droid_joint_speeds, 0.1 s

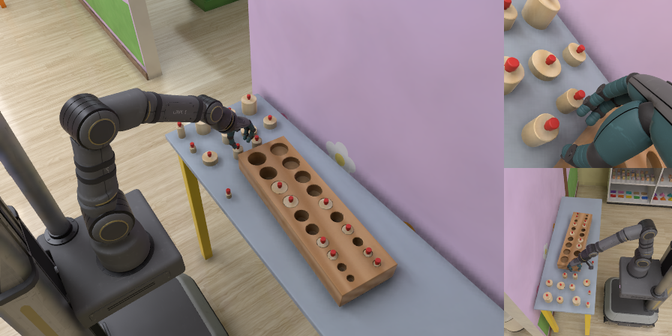R joints 5 3 16 121 -8 20 10, 480 89 79, 0 0 -100, 99 14 0, 32, tips 13 17 104, 20 62 106, 5 62 105. Torso joints 369. Base. Camera 38 -693 939, 35 58 -74, 83 -55 -4

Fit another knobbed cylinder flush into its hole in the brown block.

[-0.03, 0.02, 0.00, 0.01, -0.08, -0.02, 0.10, 0.59, 0.000, 0.000, 0.000, 0.000, 0.000, 0.000, 0.000, 0.000, 0.000, 0.000, 0.000, 0.000, 0.00]
